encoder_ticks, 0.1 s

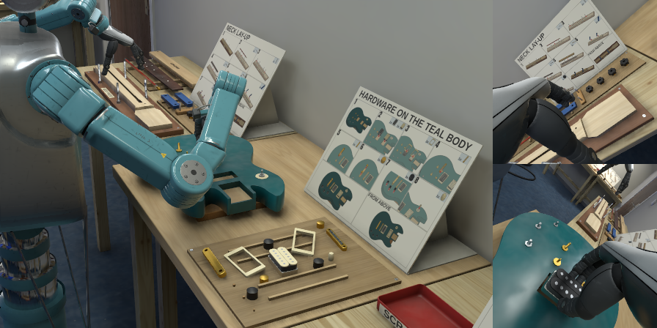R joints 51 37 -32 109 81 -90 -34, 451 -149 949, 1 0 -100, 11 99 0, 33, tips 15 22 124, 21 70 125, 4 70 126. L joints 52 77 -25 137 68 -87 51, 420 318 1049, 0 0 -100, -100 0 0, 96, tips 15 12 123, 21 -106 124, 4 -106 125. Torso joints 285. Base. Camera -293 -1509 1612, 49 77 -41, 85 -53 1
2623,2467,1682,3288,2970,1023,1663,33,15,22,124,21,70,125,4,70,126,2638,2928,1764,3605,2822,1059,2627,96,15,12,123,21,-106,124,4,-106,125,285,0,0,2048

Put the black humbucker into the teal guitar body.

2619,2468,1685,3289,2972,1026,1661,18,15,38,120,20,60,123,4,64,124,2637,2929,1764,3605,2822,1060,2627,96,15,12,123,21,-106,124,4,-106,125,285,0,0,2048
